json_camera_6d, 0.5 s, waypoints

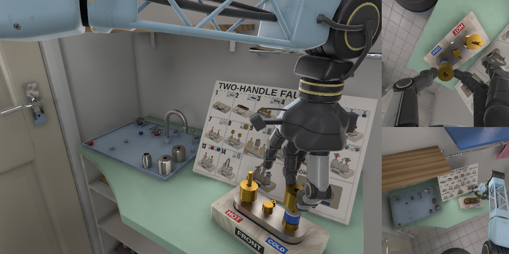R 198 116 432, 0 92 40, 5 -40 91, 33, tips 0 -29 176, 30 94 176, 0 27 178, -30 94 176. Camera 1250, -1 -92 -40
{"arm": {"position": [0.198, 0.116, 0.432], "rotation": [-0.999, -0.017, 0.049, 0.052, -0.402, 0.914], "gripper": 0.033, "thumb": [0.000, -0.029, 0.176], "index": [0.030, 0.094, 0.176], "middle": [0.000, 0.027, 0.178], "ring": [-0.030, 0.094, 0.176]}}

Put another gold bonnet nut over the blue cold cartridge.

{"arm": {"position": [0.196, 0.122, 0.433], "rotation": [-0.999, -0.017, 0.049, 0.052, -0.402, 0.914], "gripper": 0.018, "thumb": [0.000, -0.016, 0.172], "index": [0.030, 0.094, 0.176], "middle": [0.000, 0.007, 0.171], "ring": [-0.030, 0.094, 0.176]}}
